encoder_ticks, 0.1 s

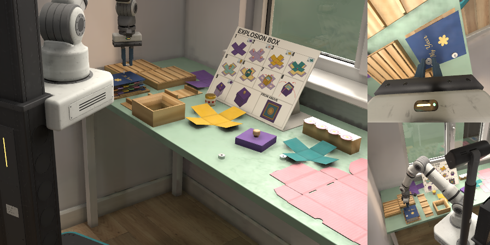R joints -14 46 104 0 30 -31, 579 126 80, 0 0 -100, -70 71 0, 16. Torso joints 575. Base. Camera -1118 -1030 713, 81 43 -40, 47 -88 3
1893,2574,3227,2049,2389,1695,16,575,0,0,2048

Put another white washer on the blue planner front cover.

1868,2595,3177,2053,2415,1715,0,576,0,0,2048
